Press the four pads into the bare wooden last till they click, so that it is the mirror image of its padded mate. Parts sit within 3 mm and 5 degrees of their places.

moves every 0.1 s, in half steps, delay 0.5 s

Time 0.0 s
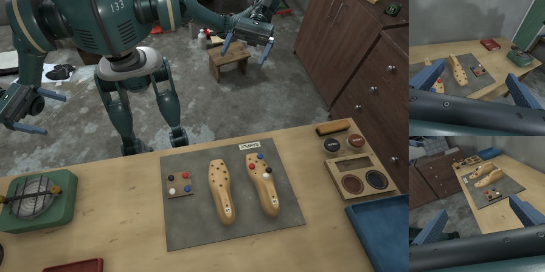C559 R390624346593535490490498401110e320665393 L522614387456528414411500546110e518649482

hold
B500501500
B501505500
B501511500
B502517499
B502522499
B503526499
B503530499
B503533499
B504536499
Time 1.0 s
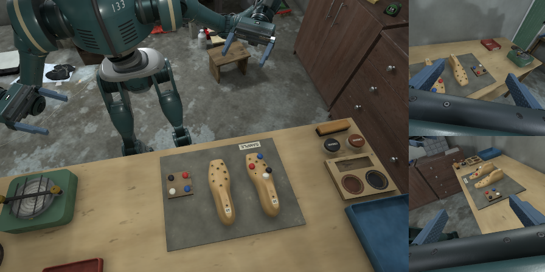C559 R393624346593535490490498401110e324665393 L526614387456528414411500546110e522649482

B504537498
B504538498
B504538498
B504537499
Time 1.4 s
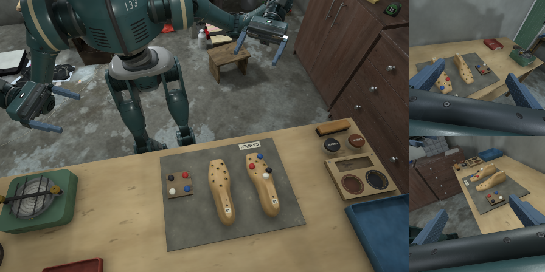C559 R403624348593535489489498401110e336665395 L536614388456528415411500546110e534649484

B504536499
B503533499
B503530499
B503525499
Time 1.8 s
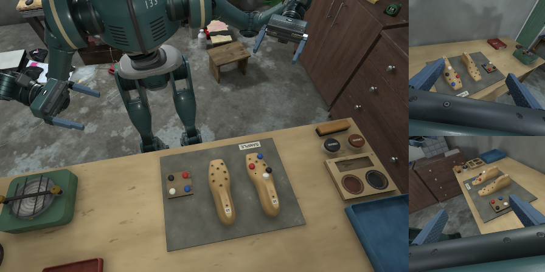C559 R420624350593535489489498401110e351665398 L553614390456528415411500546110e550649485

B502521499
B502516499
B501511500
B501506500
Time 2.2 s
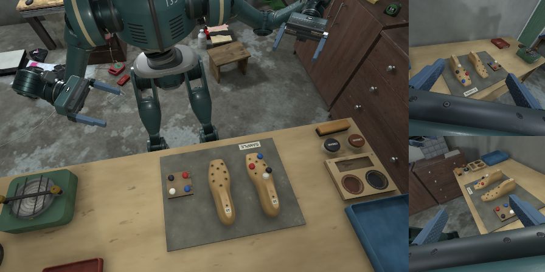C559 R434624352593535489489498401110e365665400 L567614392455528415412500547110e564649487

hold
hold
hold
hold
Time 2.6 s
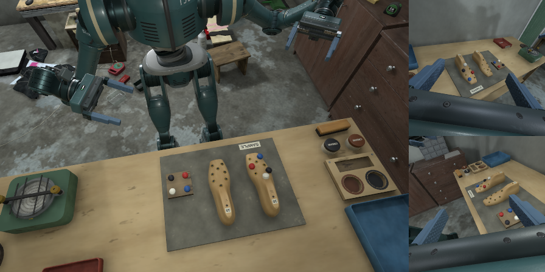C559 R441624353593535488488498401110e372665401 L574614392455528415412500547110e572649487

hold
R508510496500502503492 L490514480501506498488
R514522490501504506477 L477530456503510495469
R523534485503504510500 L466546434505514493500
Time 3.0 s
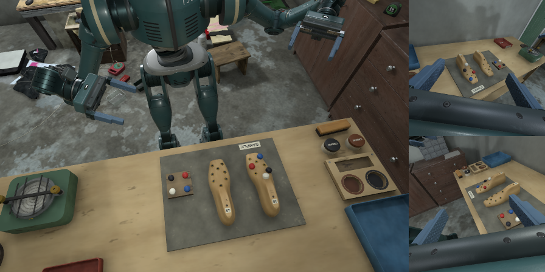C559 R441624353593535488488498401110e373665401 L575614392455528415412500547110e572649487

R528540481505506511461 L459552424506518492461
R532544479503508512500 L455554419509520491500
R532548479505508513460 L453554417510520490460
R532550479505508513460 L451554418508520489468
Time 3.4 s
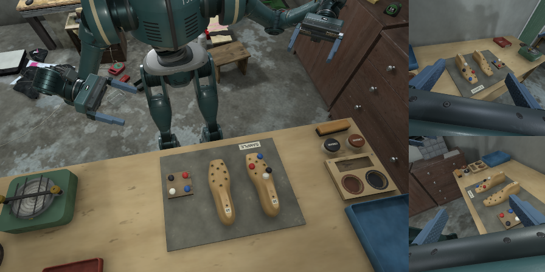C559 R443627351592537487487498401110e373665401 L572618386452530418414501551094e574648486

R531550481505510513460 L449552419508518489463
R530546482504510515461e517506493 L453546425508516489500
R526542484503508512500 L458542431508514489500
R524542483503508512476 L458542431508514489500e509502408
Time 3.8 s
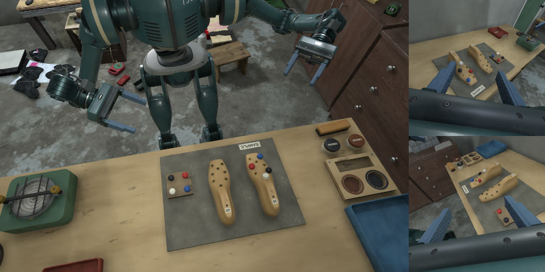C559 R450636347587546484482500402082e374665400 L562629369443538427422503563058e582642478

R526546481505508513500 L453542425509516487500e488534390
R528550481506510516500 L445542419510516485500
R530552479506510516500 L442542416512516484500
R528552481506510516500 L441542418512516484500
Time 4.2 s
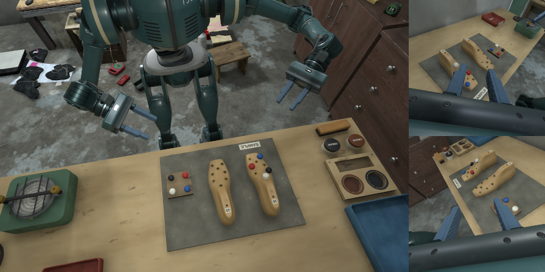C559 R456644344582554481477501403050e377666399 L554638356438546436430504571027e591632463

R527552483506510516500 L441538418513516482500
R526552481506510519500 L441536418513516482500
R524552483506510519500 L439536420513516482500
R524550483504510518500e534506487 L441536421514514480500
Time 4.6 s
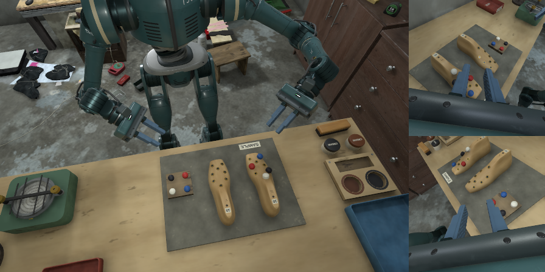C559 R461655340574563478470502405035e381667396 L544647340436556447439505579026e587639440

R525550486506510516500 L441534421514514480500
R523548485506510516500 L440532423512514479500
R520544485504510515500 L441532424511514481500
R515534489503508512500 L452526436510512483500
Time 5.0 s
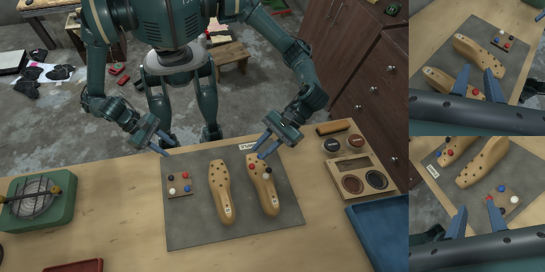C559 R467666336564573476463502407035e387667393 L531655322438568460449504586026e576639415

R510526493503506510500 L468518455508508489500
R506516495 L484510474505504493500
L494504488
hold
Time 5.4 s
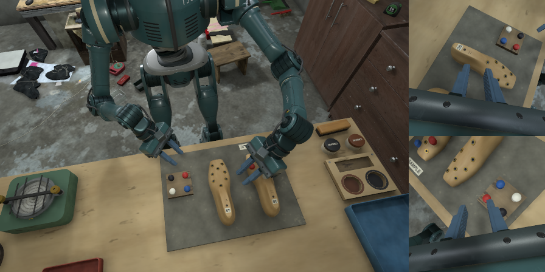C559 R472677333552581474456500410035e393668390 L517663305445580476461501592026e559631394

hold
R505520486500502500500 L488520489499486502500
R510540473500504500500 L476540478498474503500
R512548469500504500500 L473550476498472503500
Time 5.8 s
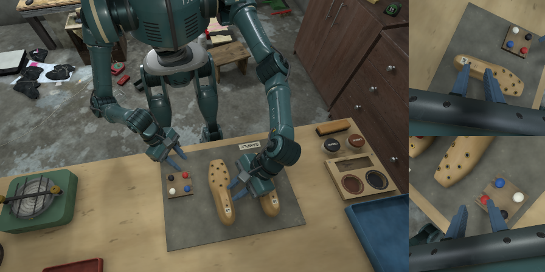C559 R474680332549583475454500411035e396668390 L514665300448583480463500593026e548624385

R510542475500504500500 L480544480498478503500
R508534486 L489534487499488502500
R505524493500500500465e509506509 L496528495499494502500
R501514498 L498522499
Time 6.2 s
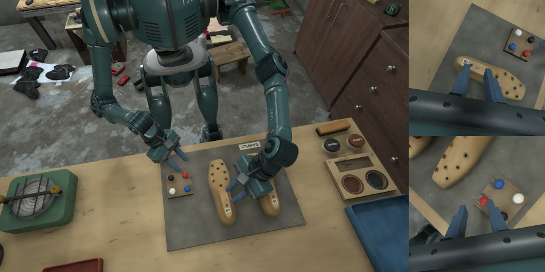C559 R475683329549583474453500412035e397668390 L511669298449582475455500589026e547627386

R500500500 L500520500
R498480499 L500516500
R504462498
R519454501497492505500
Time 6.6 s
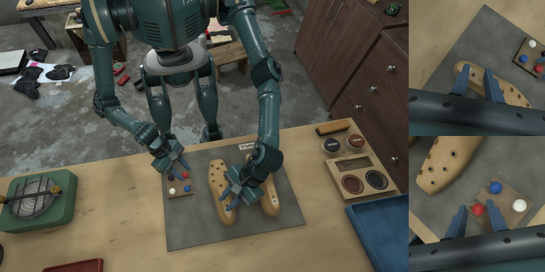C559 R476691325548583473452500412028e399668390 L509677295451581469446500584026e544631386

R535460503495482511500
R548474505493476517500
R555488505492472519500
R559494508489472519500
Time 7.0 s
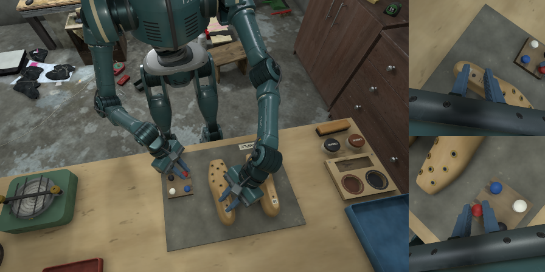C559 R477686326548583473452500412020e399668389 L509677295450581468446500584026e544631386

R559494508490472517500
R559494508492472519500
R557496506492470519500e542460461
R557494506489470519500
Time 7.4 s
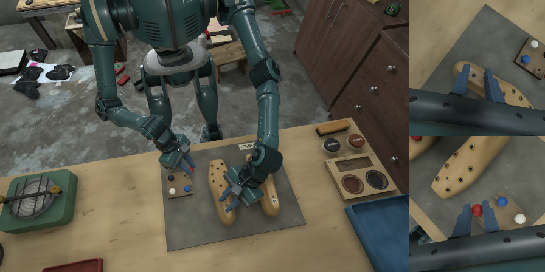C559 R487681327543587476469489405020e406663381 L509677295450581468446500584026e544631386

R554494504490472517500
R551494504491474516500
R544496504492478514500
R526498501496486509500
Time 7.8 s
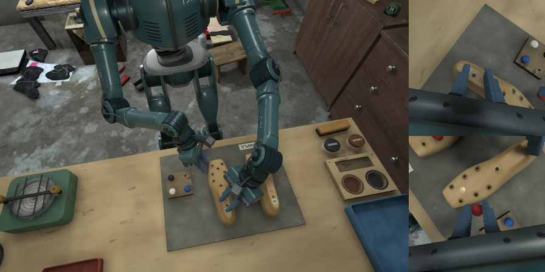C559 R499680329535591478491479403020e416657374 L509677295450581468446500584026e544631386

hold
hold
hold
hold
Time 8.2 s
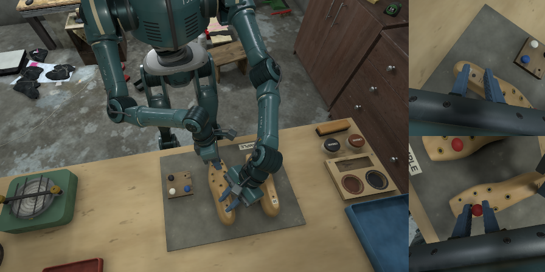C559 R509679330529593477511473404020e425649370 L509677295450581468446500584026e544631386

hold
R500504497
hold
hold
hold
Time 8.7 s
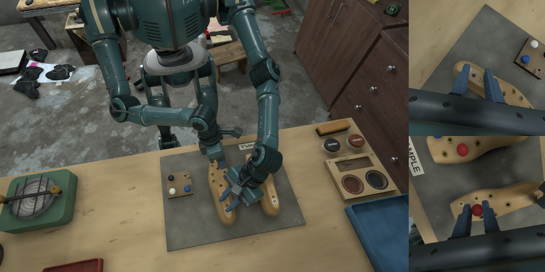C559 R509678330528593478512473404020e427649369 L509677295450581468446500584026e544631386

R521518498
R538534498500500497500e521488498
R531540495e514490498
R509534491
R495528489
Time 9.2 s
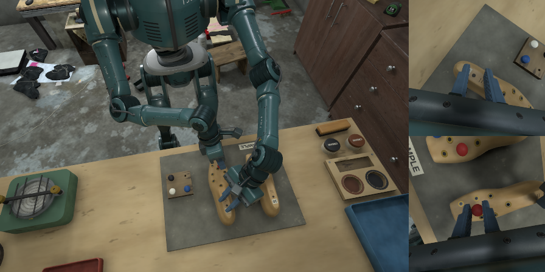C559 R509679330528593478512473404020e427649369 L509677295450581468446500584026e544631386

R490526490
R484532488
R480540486
R480542486
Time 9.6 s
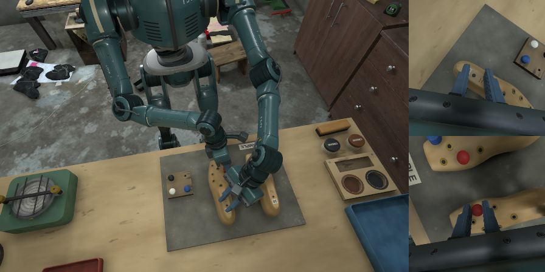C559 R514686329530593477512473404020e429647370 L509677295450581468446500584026e544631386

hold
hold
hold
R495512497
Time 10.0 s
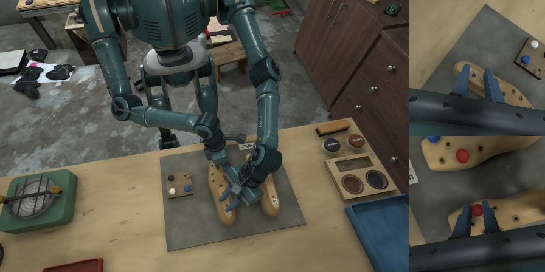C559 R514687329532592477512472405020e428648370 L509677295451581468445500584025e544631386

R500500500
R502498501
hold
R502496501 L500518500
hold
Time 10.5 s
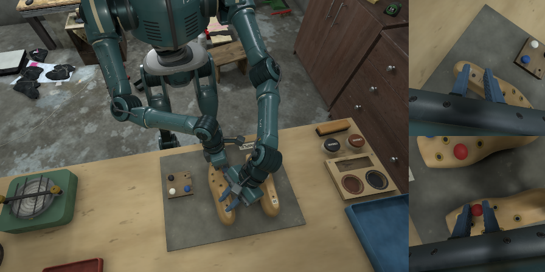C559 R513688328532592477512472405020e428649370 L509677295451581468446500584026e544631386

R501502498500500500500
hold
hold
hold
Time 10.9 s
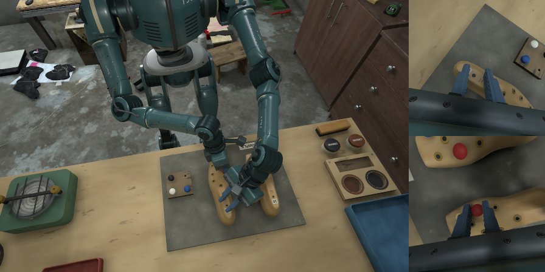C559 R513688328529593477512473405020e428648370 L509677295450581468446500584026e544631386

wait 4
R501502498500500500510
R501502498500500500509
hold
hold
hold
R494488501503502500500
R486466502505506496500
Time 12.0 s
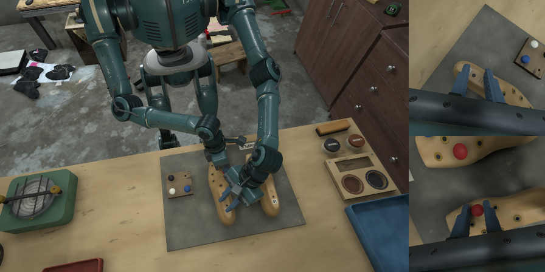C559 R514688328529593477512472405029e429648370 L509677295450581468446500584026e544631386

R471464496504514491500
R454484485506522485503
R445504478510526483500
R441508472511528481500
R441508472510528480500
R441506472508528481500e445528522
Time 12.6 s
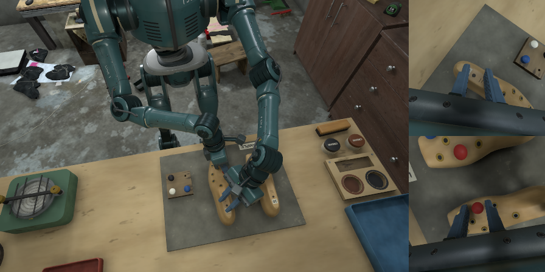C559 R512683329531592478508474404029e425648369 L509677295450581468446500584026e544631386

R440506474508528481500
R443506474508528481500
R441506472508528481503
R441506472510528480500
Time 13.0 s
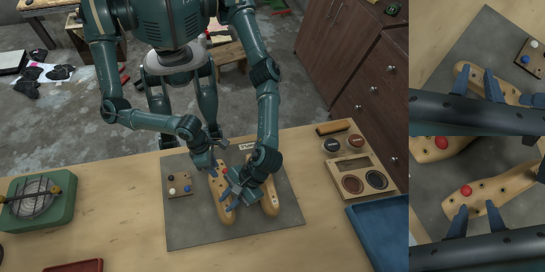C559 R499683324539589476484481403032e413653371 L509677295450581468446500584026e544631386

R446506476508526481500
R455506477508522486500
R470504483504514491500
hold
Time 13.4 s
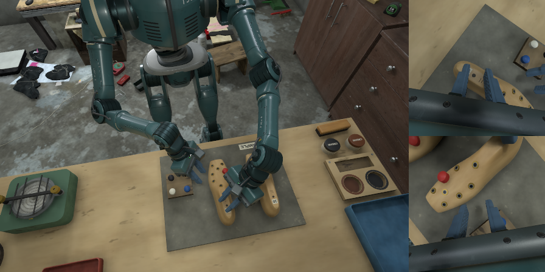C559 R488684319545585473465489407032e402658375 L509677295450581468446500584026e544631386

hold
hold
hold
R502506497
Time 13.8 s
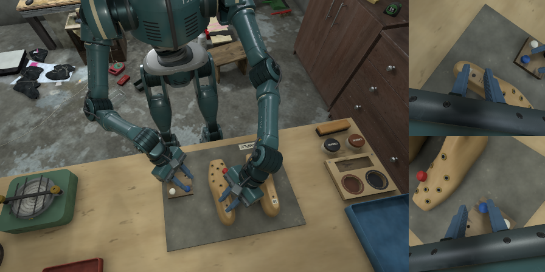C559 R477684315550581470449499414035e395660379 L509677295450581468446500584026e544631386

R506520492502500501500
R512534487
R513536489
R509528494
R502516497
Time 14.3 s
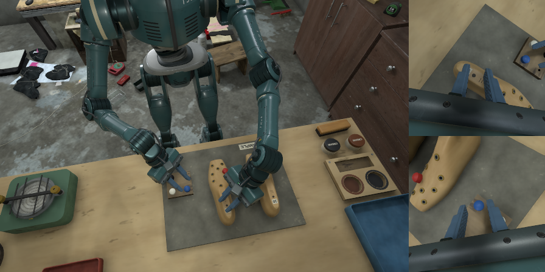C559 R477685314551581469448500414035e394660380 L509677295450581468446500584026e544631386

hold
hold
R501502498502500501465
hold
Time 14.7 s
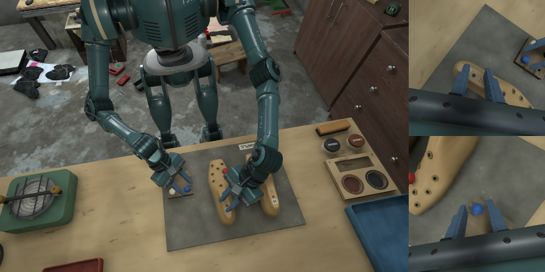C559 R479691313550581470448500414035e397661380 L509677295450581468446500584026e544631386

hold
hold
hold
hold
R500498497
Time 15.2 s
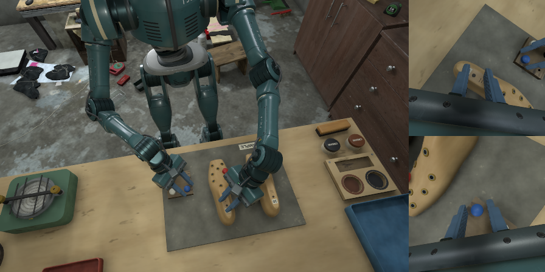C559 R479692312550581470448500414027e397660379 L509677295450581468446500584026e544631386

R500482497
R502464501498500499500
R512460518496498492500e495506511
R524466539492494484500
R534484559489490477500
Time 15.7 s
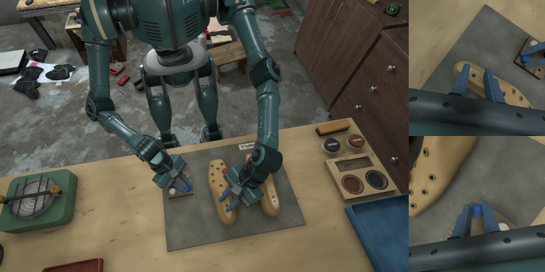C559 R479691312550581470448500414020e397660379 L509677295450581468446500584026e544631386

R537496568487488473500
R539506572487486471500
R539506570487486471500
R533506560489488475500
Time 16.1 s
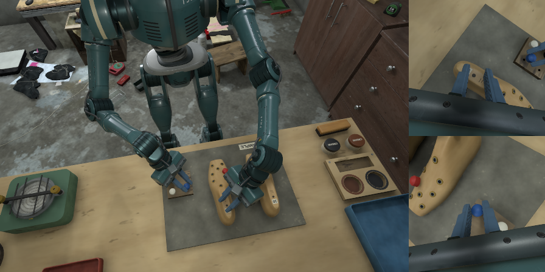C559 R481684316555577468450500414020e396661381 L509677295450581468446500584026e544631386

R527504549492490480500
R515502528495494489500
R506502509498498496500
hold
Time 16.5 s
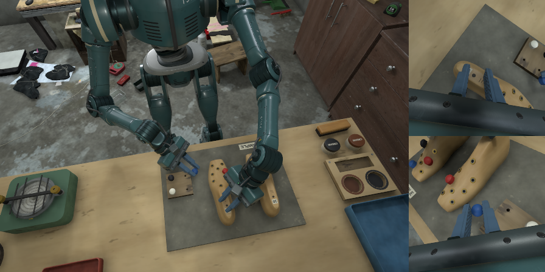C559 R489683331571562467458501409020e391668393 L509677295450581468446500584026e544631386

hold
R524504487501500498500
R545506478
R544514480
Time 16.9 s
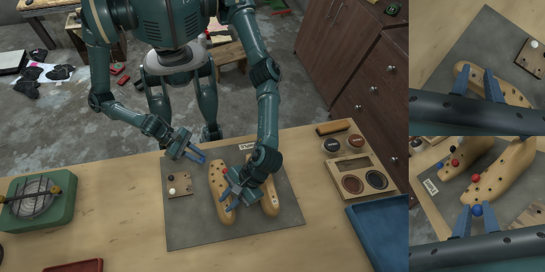C559 R492684338578553468462500408020e389670399 L509677295450581468446500584026e544631386

R525524489
R512528494
R506528495
R505532496
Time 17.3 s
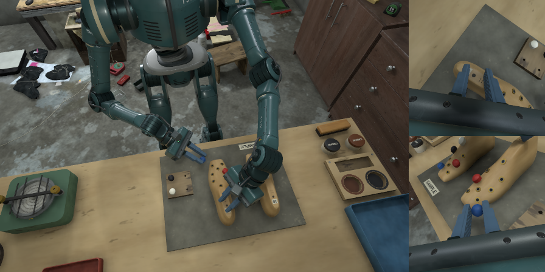C559 R495684337579553468462501407020e394670397 L509677295450581468446500584026e544631386

R504538498
R501532498
hold
hold
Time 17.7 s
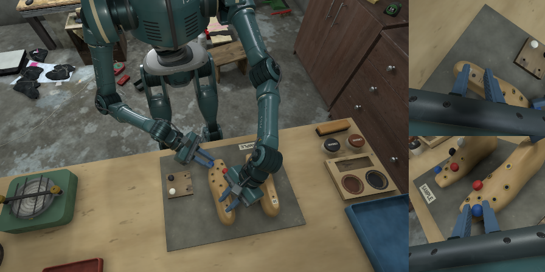C559 R500688334579552468462501407020e397671396 L509677295450581468446500584026e544631386

R498516499
R498502499
R500498500
hold
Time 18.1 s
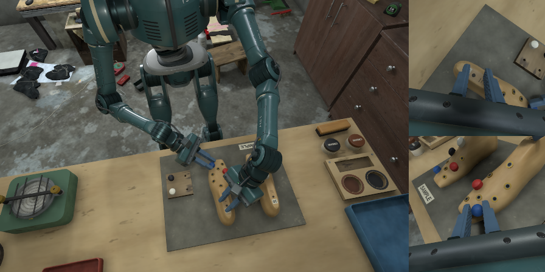C559 R501689334580550467462500408020e397671397 L508677295451581468445500584025e544631386

hold
R500498500501500498510
R500498500501500498509
hold
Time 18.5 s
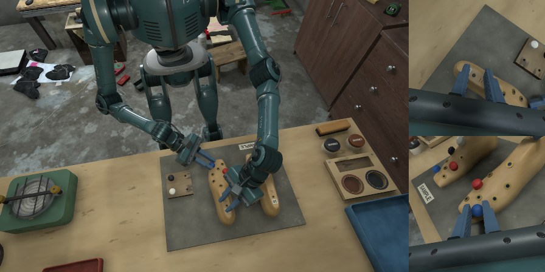C559 R501689334579553468462500408020e398671396 L509677295450581468446500584026e544631386

hold
R495500497
R478486496500502503500
R457474491503504507500
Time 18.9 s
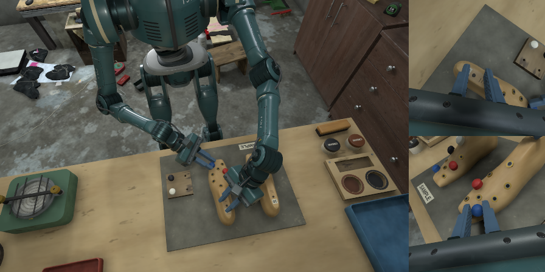C559 R501688334579552468462501408029e398671396 L509677295450581468446500584026e544631386

R435480471508510516503
R420494447514516522500
R412502434516518526500
R412504434516518526500
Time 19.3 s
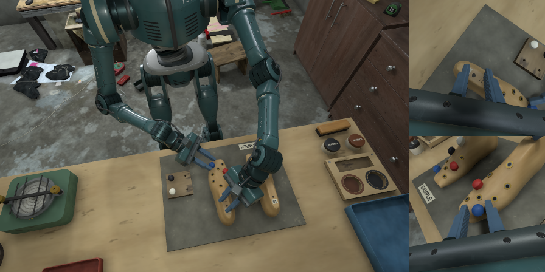C559 R498686334578553467461501408029e396671396 L509677295450581468446500584026e544631386

R412504434516518526500e487474463
R417504438514518525503
R433502449512516521500
R452502463508512516500
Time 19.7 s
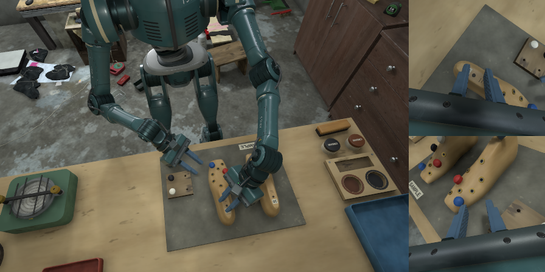C559 R481684324565567465451502413032e390667391 L509677295450581468446500584026e544631386

R477502481
R491502491
hold
hold
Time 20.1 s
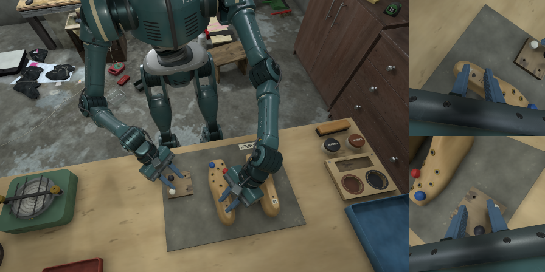C559 R466684313549580465441501419035e388661384 L509677295450581468446500584026e544631386

hold
hold
hold
R503504500
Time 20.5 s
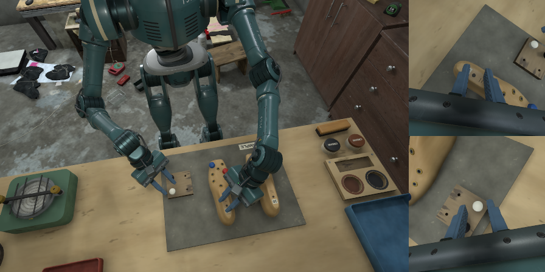C559 R464684311547581465440501420035e387660382 L509677295450581468446500584026e544631386

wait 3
R506518495500500503500
R513534489
R513538489499498502500
R506528495
R501516498
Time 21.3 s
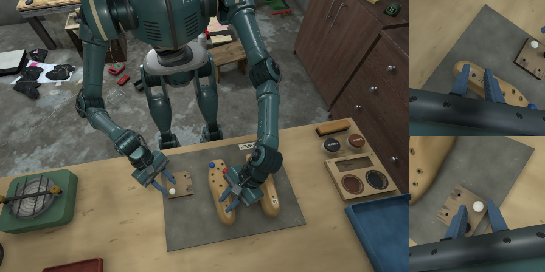C559 R464685311547581465440501420035e387660382 L509677295450581468446500584026e544631386

hold
hold
R501502498500500500465
hold
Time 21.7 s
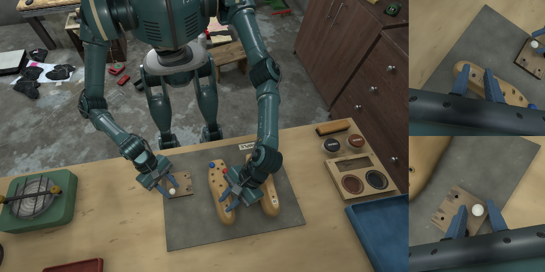C559 R466691310546582465441500420035e390661383 L509677295450581468446500584026e544631386

hold
hold
hold
hold
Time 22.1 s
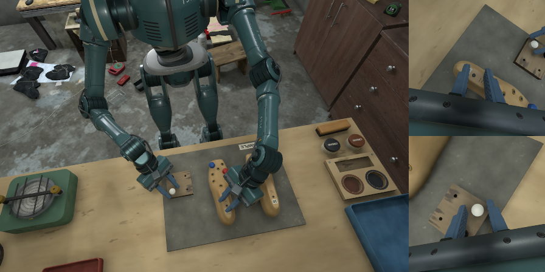C559 R466691310546582465441500420033e390661383 L509677295450581468446500584026e544631386

R500498497
R500482497
R502464497
R516454502494492501500
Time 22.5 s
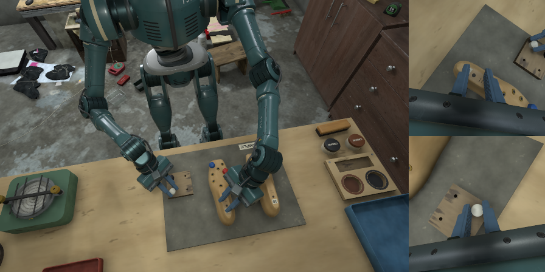C559 R466691310546581465441499420020e390661383 L509677295450581468446500584026e544631386

R531456505487484501500
R544470507480478503500
R551482507478474504500
R553490508478472504500
R553490508478472504500
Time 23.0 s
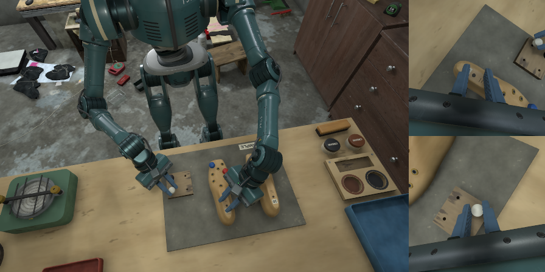C559 R468684310547581465444497418020e390660381 L509677295450581468446500584026e544631386

R553490508478474504500e521502495
R553490508478474504500e521502495
R552490510479472502500e519500494
R550490509478472504500
